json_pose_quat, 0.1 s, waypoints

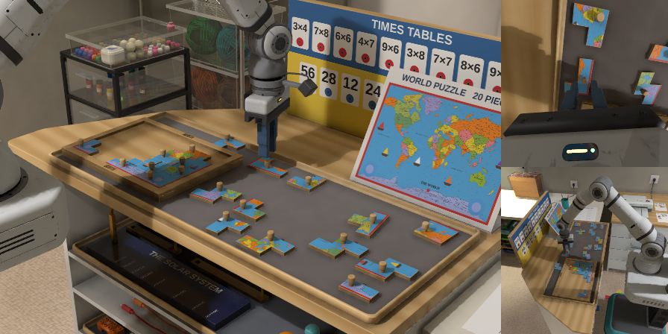R 609 -112 56, 0 0 -100, -95 -32 0, 22. Base. Camera -355 -1034 667, 63 64 -44, 71 -71 0
{"arm": {"position": [0.609, -0.112, 0.056], "rotation": [0.001, 0.813, -0.582, -0.002], "gripper": 0.022}, "base": [0.000, 0.000, 0.000]}

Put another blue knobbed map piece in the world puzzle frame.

{"arm": {"position": [0.609, -0.112, 0.038], "rotation": [0.001, 0.810, -0.587, 0.000]}}
